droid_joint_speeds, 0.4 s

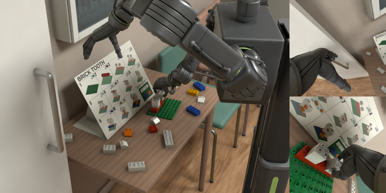R joints -6 73 -55 107 -19 -58 109, 320 -453 56, 5 -27 -96, 90 -42 16, 18, tips 8 17 103, 13 59 105, 6 37 53, -8 36 47, -19 35 43. L joints 138 28 -116 116 90 -68 86, 473 52 517, 0 0 -100, -100 0 0, 81, tips 13 10 103, 18 -89 104, 3 -90 105, -11 -90 102, -24 -88 86. Torso joints 812. Base. Camera 248 1093 1058, 8 -83 -55, -100 -10 0

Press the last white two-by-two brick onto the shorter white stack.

[-0.02, 0.15, 0.02, 0.20, 0.08, -0.06, -0.02, 0.59, 0.008, -0.028, 0.003, 0.001, 0.030, 0.000, 0.000, 0.000, 0.013, 0.000, -0.008, 0.008, 0.002, -0.005, 0.008, 0.00, 0.00, 0.00, 0.00, 0.00, 0.00, 0.00, 0.00, 0.000, 0.000, 0.000, 0.000, 0.000, 0.000, 0.000, 0.000, 0.000, 0.000, 0.000, 0.000, 0.000, 0.000, 0.000, 0.001, 0.000, 0.000, 0.000]
